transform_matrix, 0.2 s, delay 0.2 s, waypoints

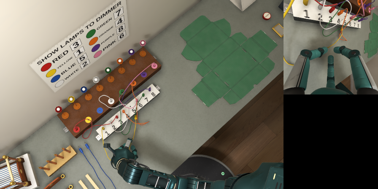R 483 -49 861, 9 -63 -77, -81 -50 32, 20, tips 0 -19 153, 16 9 152, -16 9 152. Base. Camera 352 89 2211, 13 -27 -96, -91 -41 0
matrix: 0.586 -0.806 0.086 0.483 -0.592 -0.498 -0.634 -0.049 0.554 0.321 -0.768 0.861; gripper: 0.020; thumb: 0.000 -0.019 0.153; index: 0.016 0.009 0.152; middle: -0.016 0.009 0.152
base: 0.000 0.000 0.000

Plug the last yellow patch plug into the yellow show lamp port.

matrix: 0.640 -0.754 0.146 0.484 -0.533 -0.573 -0.622 -0.084 0.553 0.321 -0.769 0.854; gripper: 0.023; index: 0.017 0.010 0.152; middle: -0.017 0.010 0.152
